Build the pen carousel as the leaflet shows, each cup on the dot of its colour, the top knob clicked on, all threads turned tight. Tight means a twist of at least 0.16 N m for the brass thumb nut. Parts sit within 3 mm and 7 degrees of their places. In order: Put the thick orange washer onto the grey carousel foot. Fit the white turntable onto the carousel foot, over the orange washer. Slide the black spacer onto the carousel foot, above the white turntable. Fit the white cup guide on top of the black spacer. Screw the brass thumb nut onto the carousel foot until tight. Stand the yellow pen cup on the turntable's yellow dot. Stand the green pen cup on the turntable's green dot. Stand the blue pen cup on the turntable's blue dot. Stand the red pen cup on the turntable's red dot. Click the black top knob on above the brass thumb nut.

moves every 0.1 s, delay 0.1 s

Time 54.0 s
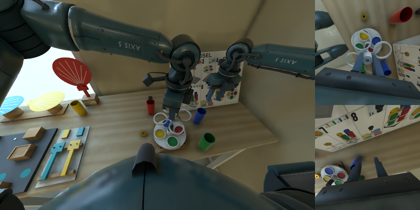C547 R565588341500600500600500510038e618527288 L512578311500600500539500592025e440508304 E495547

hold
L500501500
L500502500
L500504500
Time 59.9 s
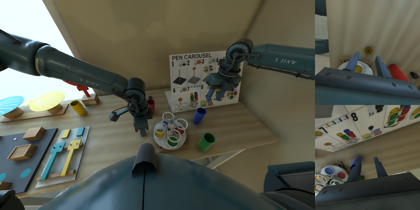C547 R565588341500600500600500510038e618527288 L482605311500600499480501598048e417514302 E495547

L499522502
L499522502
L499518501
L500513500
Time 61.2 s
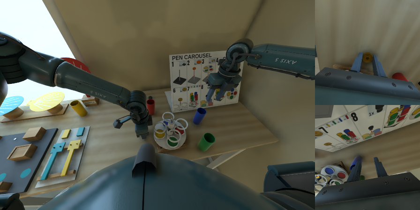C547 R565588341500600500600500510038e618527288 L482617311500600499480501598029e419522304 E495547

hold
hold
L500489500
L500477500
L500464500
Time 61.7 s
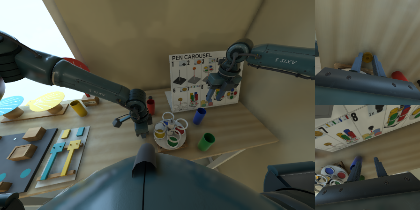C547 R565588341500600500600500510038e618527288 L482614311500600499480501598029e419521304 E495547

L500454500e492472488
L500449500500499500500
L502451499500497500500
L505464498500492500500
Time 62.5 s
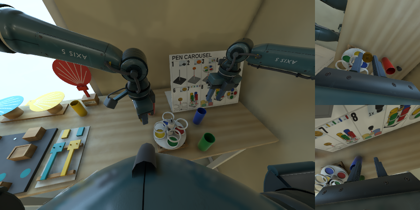C547 R565588341500600500600500510038e618527288 L485585311500600499458501591029e416504297 E495547

L510494498500482499500
L511495498500482500500e513489498
L511495498500482500500
L512494498500479500500
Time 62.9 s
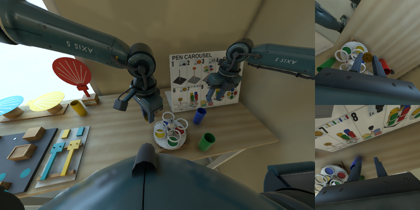C547 R565588341500600500600500510038e618527288 L490582310500600500435500576029e421500296 E495547

L514494497500475500500
L517493497500471500500
L518493497500469499500
L519493497500468499500
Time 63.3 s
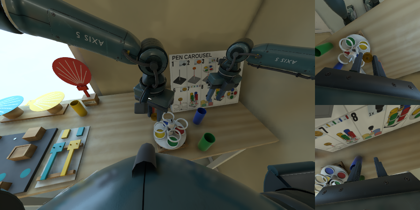C547 R565588341500600500600500510038e618527288 L497579309500600500411500545029e428496296 E495547

L519492497500468500500
L519492496499468500500
L518493497499468499500
L518495497500468499500
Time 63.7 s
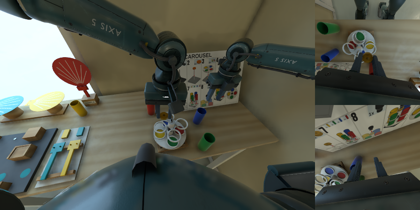C547 R565588341500600500600500510038e618527288 L505576307500600500400500498029e437491293 E495547

L517497497500470500500e523488491
L513502498500477500500
L509507499500485499500
L504508499500492499500
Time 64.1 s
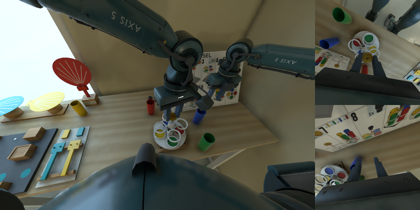C547 R565588341500600500600500510038e618527288 L511576307500600500408500460029e446487290 E495547

L501507500
L500505500
hold
hold
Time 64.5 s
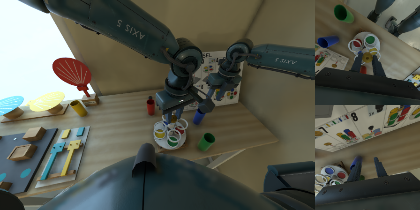C547 R565588341500600500600500510038e618527288 L512579306501600500410501456029e448488291 E495547

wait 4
L500500501
L500501504
L500501505
L500501505
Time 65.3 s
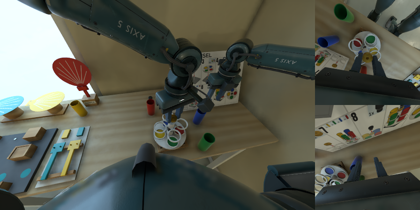C547 R565588341500600500600500510038e618527288 L512579307501600500410501456029e448488291 E495547

L500501505
L501502506
L501502505
L500502505
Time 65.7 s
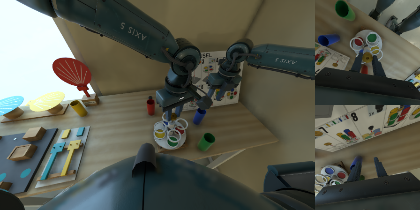C547 R565588341500600500600500510038e618527288 L512580310501600500410501456029e448489292 E495547

L500503503
L500505501
L500505500
L500505500
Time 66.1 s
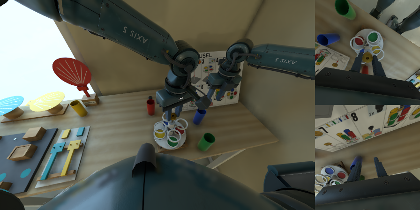C547 R565588341500600500600500510038e618527288 L512581311501600500410501456029e449490293 E495547

L500505500
L500506500
L500506500
L500506500
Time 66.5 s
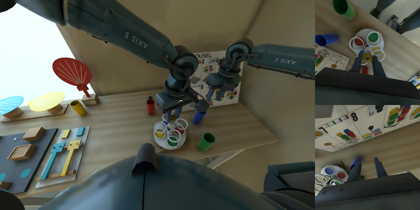C547 R565588341500600500600500510038e618527288 L512584311501600500410501456029e449491293 E495547

L500505500
L500505500
L500505500
L500505500
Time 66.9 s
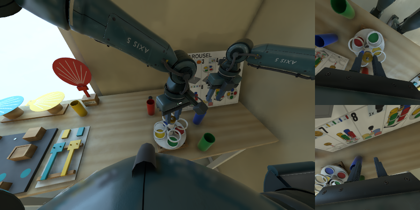C547 R565588341500600500600500510038e618527288 L512586311501600500410501456029e450492294 E495547

L500504500
L500500500
hold
hold
hold
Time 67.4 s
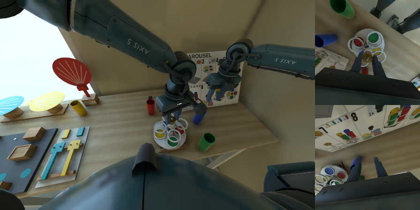C547 R565588341500600500600500510038e618527288 L512587311501600500410501456029e450492294 E495547

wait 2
L500500500500521501500
L500500500501543501500
L500500500501550500500
L500500500500551500500
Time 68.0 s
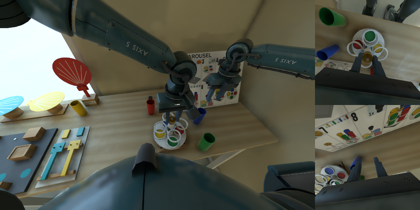C547 R565588341500600500600500510038e618527288 L512587311500600501400500495029e448495296 E495547

L500500500501551501500
L500500500501551501500
L499500500501551501500
L499500500501551501500e494511506
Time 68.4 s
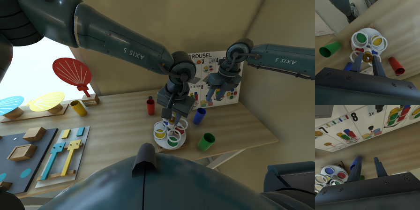C547 R565588341500600500600500510038e618527288 L512587311500600501425500566029e444502301 E495547

L499500500501551501500
L499500500501551501500
L499500500501551501500
L499500500501551501500
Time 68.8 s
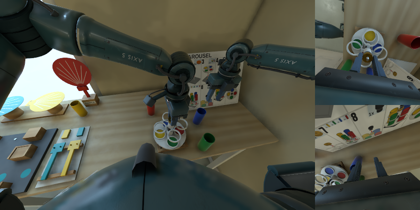C547 R565588341500600500600500510038e618527288 L512587311501600501492499600029e441508303 E495547

L499500500501551500500e497509503
L499500500501551500500
L499500500501551501500
L499500500501551501500
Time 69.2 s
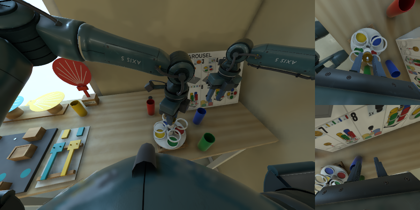C547 R565588341500600500600500510038e618527288 L512587311501600500564499577029e440512305 E495547

L499500500501551500500
L499500500501551500500
L499500500501551501500e499506502
L499500499501551501500
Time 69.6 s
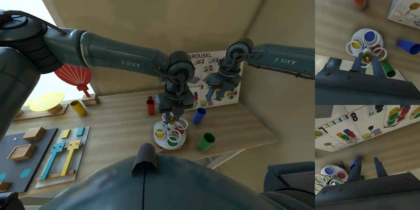C547 R565588341500600500600500510038e618527288 L512587311501600500599499511029e438517307 E495547

L499500499501551501500
L499500499500551501500
L499500499500551501500
L499501499500548501510e500505501
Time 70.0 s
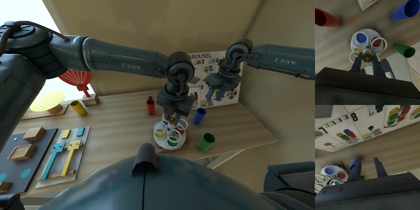C547 R565588341500600500600500510038e618527288 L512587311501600500579499439029e438521308 E495547

L499501499500530501500
L499500500500511500500
L501500500
L501500500500496500500
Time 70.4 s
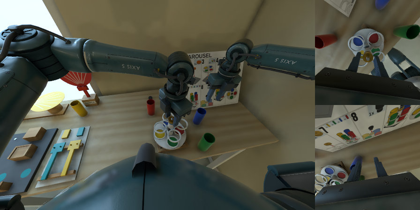C547 R565588341500600500600500510038e618527288 L512587311501600500552499414039e438523308 E495547

L500500499500478500500
L500500500500458500500
L500500500499449500500
L500500500499447500500e502491498
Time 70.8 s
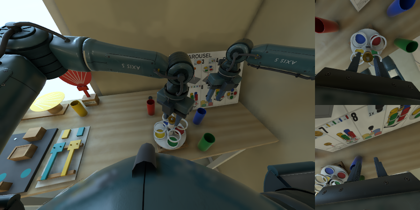C547 R565588341500600500600500510038e618527288 L512587311501600500582499443039e438521308 E495547

L500500500499447500500
L500500500499447500500
L500500500499447499500e502489497
L500500500500447499500
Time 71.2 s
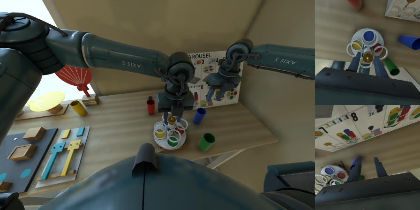C547 R565588341500600500600500510038e618527288 L512587311501600500598499519039e439518307 E495547

L500499500500447500500
L500500501499447500500
L501500500499447499500
L500500500499447499500e504487495
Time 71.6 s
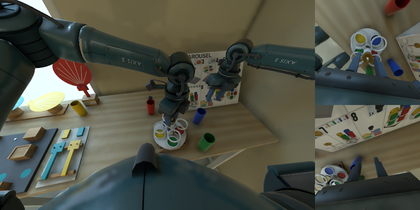C547 R565588341500600500600500510038e618527288 L512587311501600500555499584039e440513306 E495547

L500500500499447500500
L500500500499447500500
L500500500500447499500
L500500500500447499500
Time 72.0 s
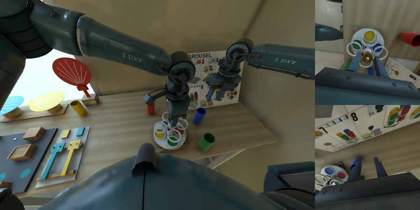C547 R565588341500600500600500510038e618527288 L512587311501600500478500598039e442508303 E495547

L500499500499447500500
L500500500499447500500
L500500500499447500500e509484491
L500500500499447499500
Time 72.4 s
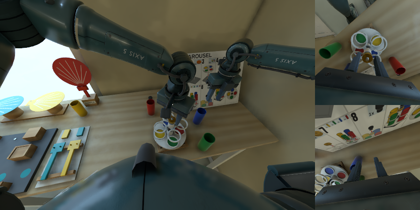C547 R565588341500600500600500510038e618527288 L512587311500600500415500553039e444503301 E495547

L500500500500447499500
L500500500500447500500
L500500500499447500500
L500500500499448499500
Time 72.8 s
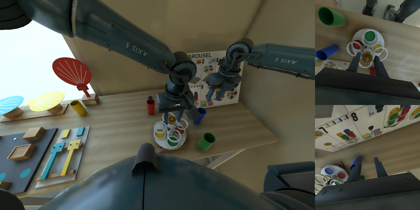C547 R565588341500600500600500510038e618527288 L512587311500600501403500475039e448496297 E495547

L500500500499448499500
L500500500499447499500
L501500501499447499500
L500500500499451500500
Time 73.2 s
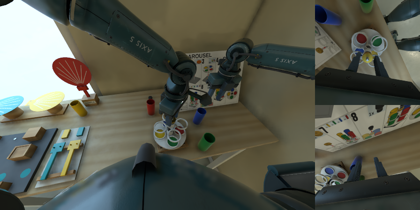C547 R565588341500600500600500510038e618527288 L512587311501600500450500413039e453490292 E495547

L500499500500470500500
L500499500500489500500
hold
L500501500500501500478
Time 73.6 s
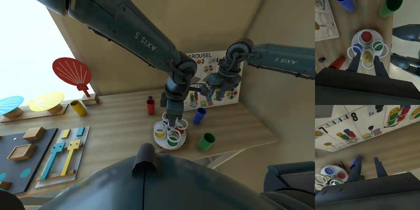C547 R565588341500600500600500510038e618527288 L512586311500600500486500401039e457486288 E495547

hold
L500500500
L500500501500500500500
hold
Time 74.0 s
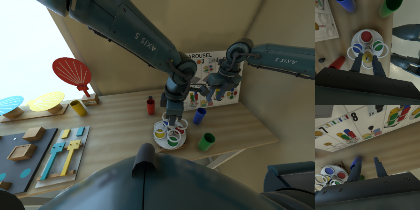C547 R565588341500600500600500510038e618527288 L512587311500600500485500401029e457486288 E495547

hold
L500500500501521500500
L500500500501543501500
L500500500501551501500
L500500500501551500500
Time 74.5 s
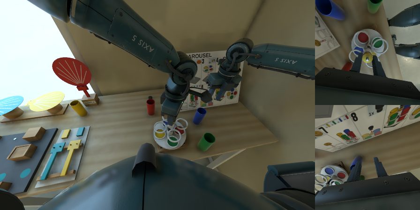C547 R565588341500600500600500510038e618527288 L512587311500600500447500416029e455488290 E495547

L500500500500552500500
L500500500500552500500
L500500500501551501500
L500500500501551501500
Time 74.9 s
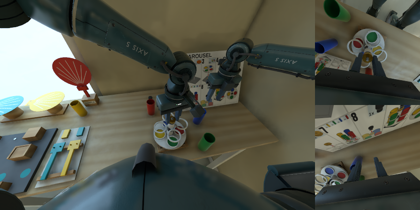C547 R565588341500600500600500510038e618527288 L512587311500600500403500478029e448495296 E495547

L500500500501552500500e492512508
L500500500501551500500
L500500500501551501500
L499500500501552501500
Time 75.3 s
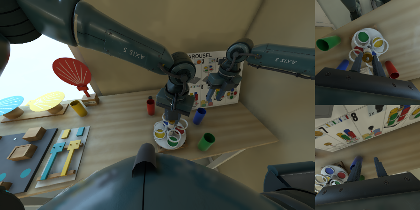C547 R565588341500600500600500510038e618527288 L512587311501600501414500552029e445501300 E495547

L500500500501552501500
L500500500501551501500
L500500500500551501500
L500500500501552500500e496510504
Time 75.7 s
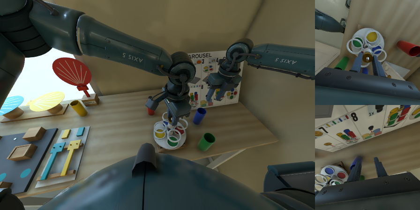C547 R565588341500600500600500510038e618527288 L512587311500600501475500597029e442507303 E495547

L499500500501552500500
L499500500501552500500
L500500500501552501500
L500500500501551501500
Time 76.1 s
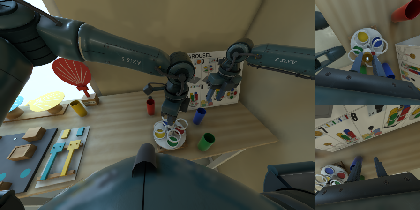C547 R565588341500600500600500510038e618527288 L512587311501600500551499586029e440512305 E495547

L500500500501551500500e498506502
L499500499500552500500
L499500499501552500500
L499500499501552500500
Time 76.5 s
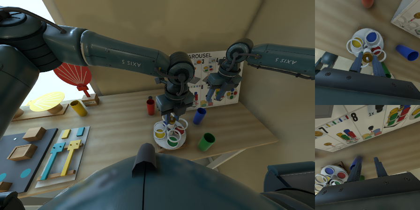C547 R565588341500600500600500510038e618527288 L512587311501600500597499526029e439516306 E495547

L499500499501551501500
L499500499500551501500
L499500499500552501500
L499500499501548501510e500504501
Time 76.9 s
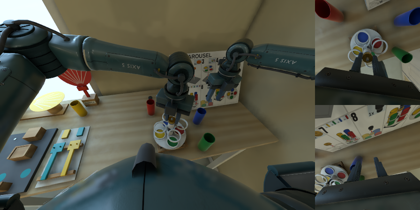C547 R565588341500600500600500510038e618527288 L512587311501600500587499451029e438521307 E495547

L499500499500530501500
L500500500500511500500
hold
L500500500500497500500
